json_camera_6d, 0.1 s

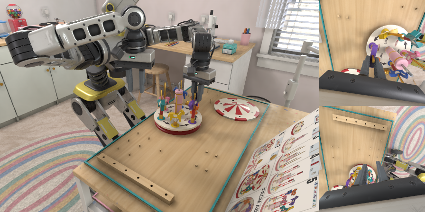R -73 -58 678, -1 87 49, -98 -11 18, 26. L 144 -34 824, 0 86 50, -74 -34 58, 13. Base. Camera 527, 0 -87 -50
{"right": {"position": [-0.073, -0.058, 0.678], "rotation": [-0.209, 0.483, -0.851, -0.978, -0.109, 0.178], "gripper": 0.026}, "left": {"position": [0.144, -0.034, 0.824], "rotation": [-0.671, 0.371, -0.641, -0.741, -0.340, 0.579], "gripper": 0.013}, "base": [0.000, 0.000, 0.000]}

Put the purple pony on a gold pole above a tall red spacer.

{"right": {"position": [-0.073, -0.058, 0.678], "rotation": [-0.209, 0.483, -0.851, -0.978, -0.109, 0.179], "gripper": 0.026}, "left": {"position": [0.143, -0.020, 0.832], "rotation": [-0.672, 0.371, -0.642, -0.741, -0.339, 0.580], "gripper": 0.008}, "base": [0.000, 0.000, 0.000]}
